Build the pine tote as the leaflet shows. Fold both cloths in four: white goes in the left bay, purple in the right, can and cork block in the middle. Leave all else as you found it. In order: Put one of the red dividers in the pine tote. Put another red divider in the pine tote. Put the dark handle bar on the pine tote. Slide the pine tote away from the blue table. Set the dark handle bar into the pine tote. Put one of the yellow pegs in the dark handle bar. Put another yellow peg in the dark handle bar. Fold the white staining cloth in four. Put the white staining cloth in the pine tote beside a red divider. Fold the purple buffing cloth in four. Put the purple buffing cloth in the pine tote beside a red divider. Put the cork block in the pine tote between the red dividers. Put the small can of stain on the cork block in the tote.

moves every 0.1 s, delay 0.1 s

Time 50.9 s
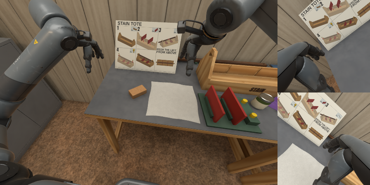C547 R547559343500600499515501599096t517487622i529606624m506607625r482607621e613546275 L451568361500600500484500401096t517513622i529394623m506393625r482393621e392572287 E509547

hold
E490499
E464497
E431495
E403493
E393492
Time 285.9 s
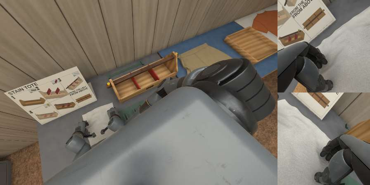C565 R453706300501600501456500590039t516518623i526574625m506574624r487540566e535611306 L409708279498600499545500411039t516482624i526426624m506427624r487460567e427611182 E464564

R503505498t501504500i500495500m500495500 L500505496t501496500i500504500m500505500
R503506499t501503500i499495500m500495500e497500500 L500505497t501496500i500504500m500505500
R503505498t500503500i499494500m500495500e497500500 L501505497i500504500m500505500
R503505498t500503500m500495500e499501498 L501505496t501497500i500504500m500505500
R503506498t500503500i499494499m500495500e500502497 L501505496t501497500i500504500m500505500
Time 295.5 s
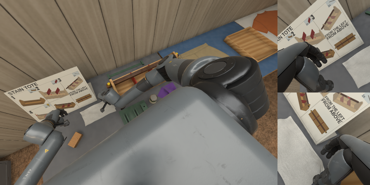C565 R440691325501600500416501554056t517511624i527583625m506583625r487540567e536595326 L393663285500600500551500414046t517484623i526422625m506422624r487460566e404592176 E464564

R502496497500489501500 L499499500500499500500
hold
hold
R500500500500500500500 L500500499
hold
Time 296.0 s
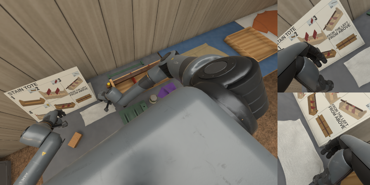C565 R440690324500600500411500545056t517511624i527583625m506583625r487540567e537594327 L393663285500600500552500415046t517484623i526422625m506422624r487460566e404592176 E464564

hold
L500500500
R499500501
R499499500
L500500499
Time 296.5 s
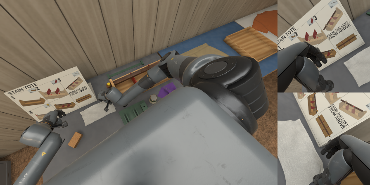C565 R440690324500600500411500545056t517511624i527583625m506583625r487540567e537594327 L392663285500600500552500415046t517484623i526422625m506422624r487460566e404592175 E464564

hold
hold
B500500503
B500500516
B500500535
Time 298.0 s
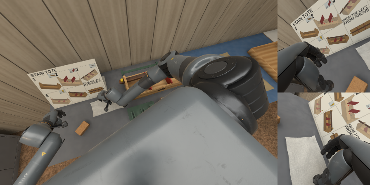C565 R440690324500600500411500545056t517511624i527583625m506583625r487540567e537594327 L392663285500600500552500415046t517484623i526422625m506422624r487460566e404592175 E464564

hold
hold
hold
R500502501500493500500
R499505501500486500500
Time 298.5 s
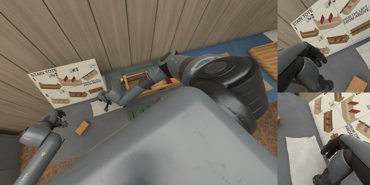C565 R440690324500600500409500541056t517511624i527583625m506583625r487540567e536593327 L392663285500600500552500415046t517484623i526422625m506422624r487460566e404592175 E464564

R499506502500483500500
R499505503500482500500
R499505503500482500500
R499505503499483500500
R499506501499483499500
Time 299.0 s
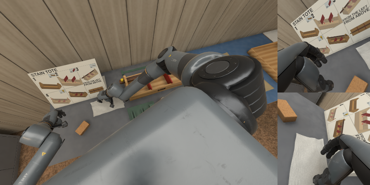C565 R439693325500600500400500510056t517511624i527583625m506583625r487540567e533590330 L392663285500600500552500415046t517484623i526422625m506422624r487460566e404592175 E464564

R498506501500483500500
R498505501500483500500
R499505502499483500500
R498505502499483500500
R500505503500484500500
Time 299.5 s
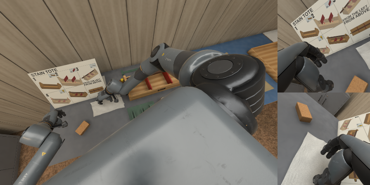C565 R439697326500600500403500478056t517511624i527583625m506583625r487540567e525587330 L392663285500600500552500415046t517484623i526422625m506422624r487460566e404592176 E464564

R500503502500490500500
hold
hold
R500500499
hold
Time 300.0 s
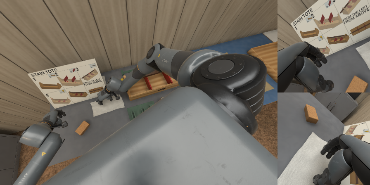C565 R439697326499600500405499469056t517511624i527583625m506583625r487540567e523587330 L392663285500600500552500415046t517484623i526422625m506422624r487460566e404592176 E464564

hold
R503511498501499500500
R505520495502499501500
R505519495
R503513498501500501500
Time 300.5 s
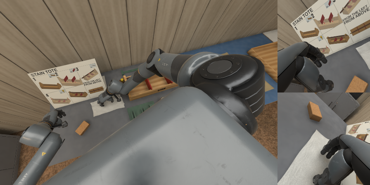C565 R440703325499600501405499468056t517511624i527583625m506583625r487540567e523592325 L392663285500600500552500415046t517484623i526422625m506422624r487460566e404592175 E464564

R501511500
R500510499
R501507500
Rt500501500
Ri500501500
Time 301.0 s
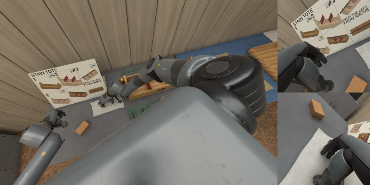C565 R439706325497600502405498468055t517510623i527581625m506583625r487540567e522595323 L392663285500600500552500415046t517484623i526422625m506422624r487460566e404592176 E464564

Ri500502500
Rt500504500i500498500m500497500
R503507501t500506500i500495500m500495500
R504507501m500495500
R505507502m500495500
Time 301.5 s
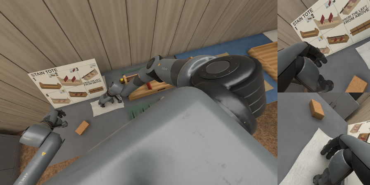C565 R440706325497600502405498468052t516512623i527581625m506579625r487540567e523595323 L392663285500600500552500415046t517484623i526422625m506422624r487460566e404592176 E464564

R506507502t501505500i500495500m500495500
R506507502t501505500m500495500
R507507503t501505500i500495500m500495500 L500500502
R507507503t500505500m500495500
R507507502t500504500i500495500m500495500
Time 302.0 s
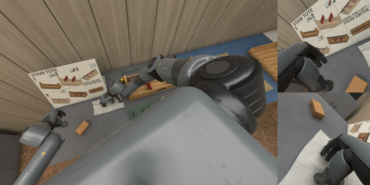C565 R441706326497600502405498468042t517517623i526578625m506573625r487540567e524595324 L392663285500600500552500415046t517484623i526422625m506422624r487460566e404592176 E464564

R507507502t500504500m500495500
R507507502t500504500i500495500m500494500
R507507503i500495500m500494500
R507507503t501503501i500495500m500494500
R507507503t501503500i500495500m500494499
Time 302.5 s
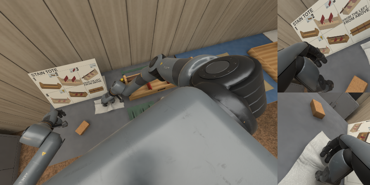C565 R443706326497600502405497468030t516523623i526573625m506566625r487540567e526595325 L392663285500600500552500415046t517484623i526422625m506422624r487460566e404592176 E464564

R507507503t500503500i500495500m500494499
R507507502t500503500i500495500m500494499
R507507502i500499500m500495500
R507506502t500502501m500496501
R507506502t500502501m500496501
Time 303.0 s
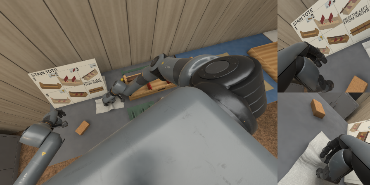C565 R444706327497600502405497468020t517529623i526573625m506558625r487540567e527595325 L393663285500600500552500415046t517484623i526422625m506422624r487460566e404592176 E464564

R507506502t500503501i500499500m500495500
R507505502t500503500m500494499
R506504502t500504500m500494499
R505503502t500503500m500494499
R503501501t500503500m500494499
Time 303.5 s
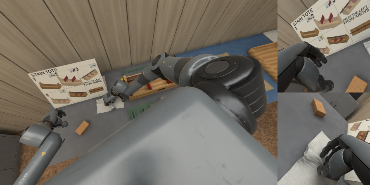C565 R446706327497600502405498468011t517534623i526572625m506552625r487540567e529594326 L393663285500600500552500415046t517484623i526422625m506422624r487460566e404592176 E464564

R502498501t500504500m500498499 L500500500
R501490501
R500481501t500505500m500500499
R500476500t500505500
R500476499t500505500
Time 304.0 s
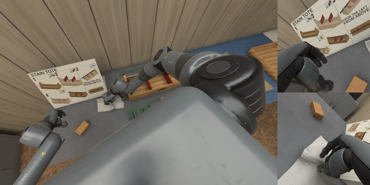C565 R446699327498600502405499468007t517538624i526572625m506552625r487540567e531588331 L393663285500600500552500415046t517484623i526422625m506422624r487460566e404592175 E464564

R500485500t500506500
R501495500t500507500
Rt501509497i500496499m500495498
Rt503523489i499487497m500486493r500500498
Rt505535480i498481495m500479488r500500497
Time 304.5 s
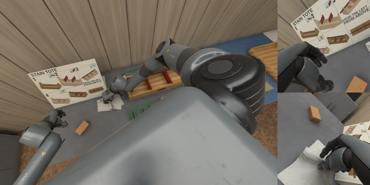C565 R447695327498600502405499468000t518544624i525566624m506554626r487540566e532585333 L393663285500600500552500415046t517484623i526422625m506422624r487460566e404592175 E464564

Rt505536479i499483495m500477487r500500497
Ri499487496m500478487r500500497
Rr500500497
Rr500500497
Rr500500497
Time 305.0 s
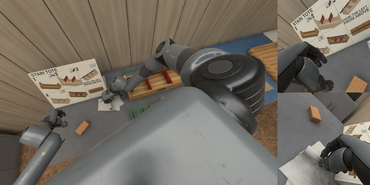C565 R447695327498600502405499468000t519549622i525563623m506552626r487540561e532585333 L393663285500600500552500415046t517484623i526422625m506422624r487460566e404592175 E464564

Rr500500497
hold
R499501500r500501498
R497507500
R496512499r500501499
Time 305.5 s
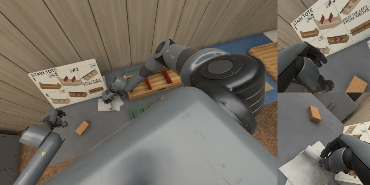C565 R446696327498600502405499468000t519549622i525563623m506552626r487541557e531586332 L392663285500600500552500415046t517484623i526422625m506422624r487460566e404592176 E464564

R496513498r500501499
R496512498r500502499
R498507499
L500500500
hold
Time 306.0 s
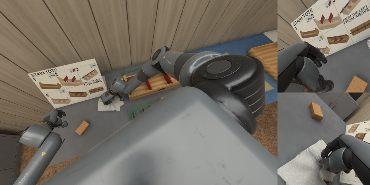C565 R444701326498600502405499468000t519549622i525563623m506552626r486543556e528590329 L392663285500600500552500415046t517484623i526422625m506422624r487460566e404592176 E464564

hold
hold
hold
R501501501
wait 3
Rt502524486i499490496m500485490r500499501
Rt499501497i500499499m500501496r500499505
Rt498478501i501508501m500517499r500498509
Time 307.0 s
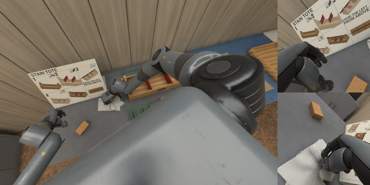C565 R445701327498600502405499468000t519549622i525563623m506553625r486542557e529590329 L392663285500600500552500415046t517484623i526422625m506422624r487460566e404592176 E464564

Rt497471502i501510501m500518499r500499507
Rt497470503i501509502m500519501r500499505
Rt499487501i500504501m500508501r500499503
Rt500497500
Rm500499500
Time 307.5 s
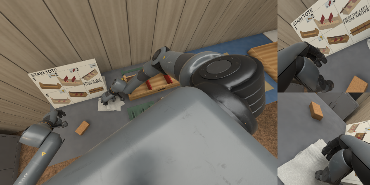C565 R445701327498600502405499468038t517519624i526574625m506574625r487540567e529590329 L392663285500600500552500415046t517484623i526422625m506422624r487460566e404592176 E464564

hold
hold
R500501500
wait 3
R500501500
hold
R500501499
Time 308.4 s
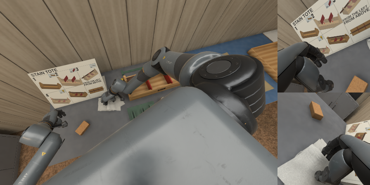C565 R445702327498600502405499468036t517520623i526574625m506573625r487540567e528590329 L392663285500600500552500415046t517484623i526422625m506422624r487460566e404592176 E464564

hold
R500501500
hold
hold
R501505500500501499500
R501509500500502498500
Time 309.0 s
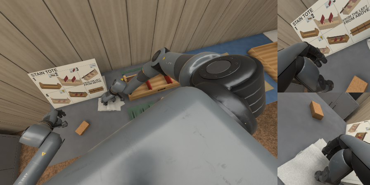C565 R445702327498600502405499468036t517520623i526574625m506573625r487540567e528591328 L392663285500600500552500415046t517484623i526422625m506422624r487460566e404592176 E464564

R501511499500503498500
R500509499500503499500
R500506499
Ri500501500
hold
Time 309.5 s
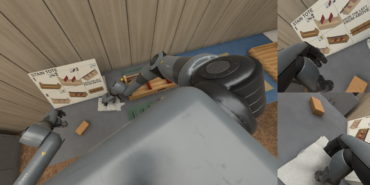C565 R444706327500600502404500472035t517520623i526572624m506572624r487540567e526594326 L392663285500600500552500415046t517484623i526422625m506422624r487460566e404592176 E464564

Rm500501500
Rt500497500i500505500m500504500
Rt500490500i501512500m500511500
Rt500483500i502520500m500518500
R500503500t500477499i503527499m500524499
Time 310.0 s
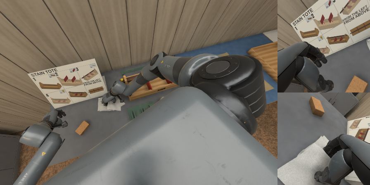C565 R445706327500600502404500472047t517514624i526577624m506579624r487540567e526594326 L392663285500600500552500415046t517484623i526422625m506422624r487460566e404592176 E464564

Rt500480499i503529497m500528498
Rt500485499i503528494m500528497
Rt500490499i502520493m500525496
Ri500502500m500516497
Ri499492504m500507499
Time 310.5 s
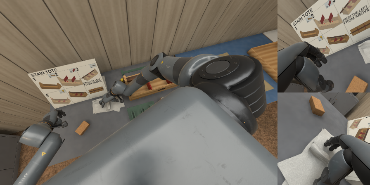C565 R445706326500600502404500472096t517488622i530617618m506620620r487540567e526594325 L392663285500600500552500415046t517484623i526422625m506422624r487460566e404592176 E464564

Ri499490505m500493503
Ri499493503m500486504
Ri499494502m500486503
R502502501i499495502m500489503
Rm500491502
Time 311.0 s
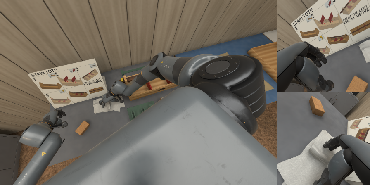C565 R444706326500600502404500472096t517487622i529606623m506612623r487540567e526594325 L392663285500600500552500415046t517484623i526422625m506422624r487460566e404592176 E464564

Rm500492502
Rm500492502
Rm500492502 L500500501
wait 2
Rm500493502
Ri500501500
Rm500493502
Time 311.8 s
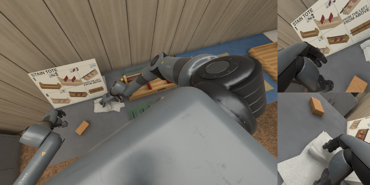C565 R444706327499600502404499472096t517487622i529604624m506608625r487540567e527594325 L392663285500600500552500415046t517484623i526422625m506422624r487460566e404592176 E464564

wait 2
Ri500502499m500493502
R502503500
Ri500503499m500492502
Ri500504498
Rm500493501
Ri500502499
hold
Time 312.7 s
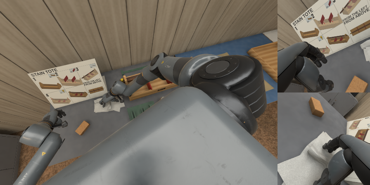C565 R444706326499600502404499472096t517487622i529603624m506606625r487540567e527594325 L392663285500600500552500415046t517484623i526422625m506422624r487460566e404592176 E464564

Ri500503499
Rm500495501
hold
hold
Rm500496501
hold
hold
Rm500496501
hold
Rm500497501
hold
hold
hold
Rm500497501
hold
hold
Rm500498501
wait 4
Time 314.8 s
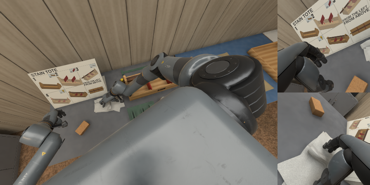C565 R444706326499600502404499472096t517487622i529605624m506607625r487540567e527594325 L392663285500600500552500415046t517484623i526422625m506422624r487460566e404592176 E464564

hold
R500504500m500498500
hold
hold
R500503500m500499501
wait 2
R500503500m500500501
hold
R499504500m500501501
hold
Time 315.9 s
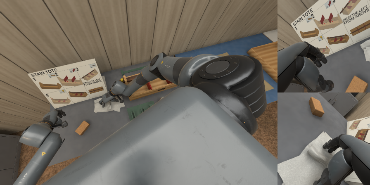C565 R443706326499600502404499472096t517487622i529605624m506605625r487540567e526594325 L392663285500600500552500415046t517484623i526422625m506422624r487460566e404592176 E464564

hold
Rm500502500
R499505499
Rm500502500
Rm500502501 L499501500
hold
R499505499m500502501
hold
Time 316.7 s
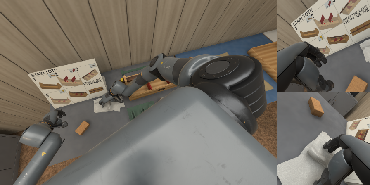C565 R443706326498600502404499472096t517487622i529605624m506607625r487540567e526595325 L392663285500600500552500415046t517484623i526422625m506422624r487460566e404592176 E464564

hold
Rm500501500
R500505499
hold
R500505499
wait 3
Ri500501499
Ri500502499
hold
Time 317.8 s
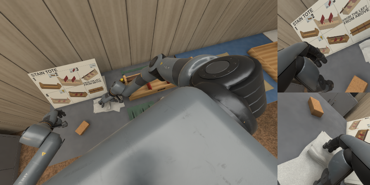C565 R442706326498600502404499472096t517487622i529605624m506608624r487540567e525595324 L392663285500600500552500415046t517484623i526422625m506422624r487460566e404592176 E464564

Rm500500501
hold
Ri500504498
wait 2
Ri501505498
hold
Rm500500501
Ri500502499
Ri500501500
Ri500501500
Ri500501500
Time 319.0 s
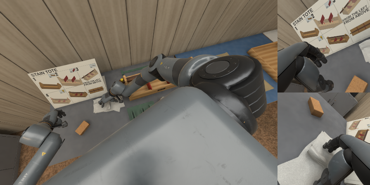C565 R442706326498600502404499472096t517487622i529606623m506607624r487540567e525595324 L392663285500600500552500415046t517484623i526422625m506422624r487460566e404592176 E464564

hold
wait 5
R501499499t500513502i499490501m500494500
R501493499t500518502i498485501m500489500
R502490497500500499500t500517501i499486501m500488500
R504489494499500501500t500513500i499488500m500488500
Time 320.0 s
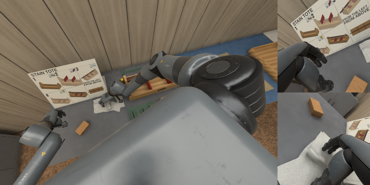C565 R443704325499600502404500472075t517503624i528592625m506597625r487540567e527592327 L393663285500600500552500415046t517484623i526422625m506422624r487460566e405592175 E464564

R507490491499500503500t500507500i499488500m500488500 L501499500
R508492490499500504500t500507500i500496500m500488500
R509494489498500504500i500496500m500495500
R508495489498500504500i500497500m500495500
R508497488498500504500t500503500i500497500m500498500r500500499
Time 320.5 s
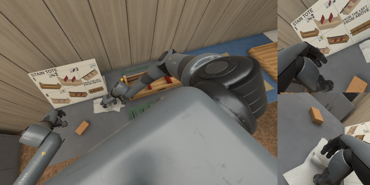C565 R447699320493600499404493472053t517513623i527581625m506583625r487540567e537593328 L392663285500600500552500415046t517484623i526422625m506422624r487460566e404592176 E464564

R508498488498500504500t501515499i499493500m500492499r500500498
R508498488498500504500t500502500i500498500m500498500r500501500
R508499488499500504500t500496500i500501500r500500501
R508501487499500503500
R508502487499500503500
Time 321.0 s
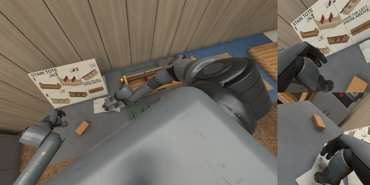C565 R450698313486599496405485473048t517515623i526579625m506580625r487540567e547597324 L392663285500600500552500415046t517484623i526422625m506422624r487460566e404592176 E464564

R508502488499500503500
R508502489498499503500
R505501493
hold
hold
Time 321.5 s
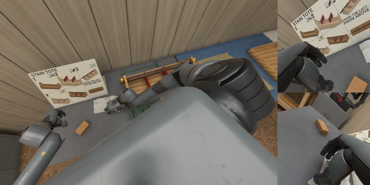C565 R453699309482598494406481472049t517514623i527580625m506580625r487540567e552600320 L392663285500600500552500415046t517484623i526422625m506422624r487460566e404592176 E464564

hold
hold
R499508501
R498516502
R499516501
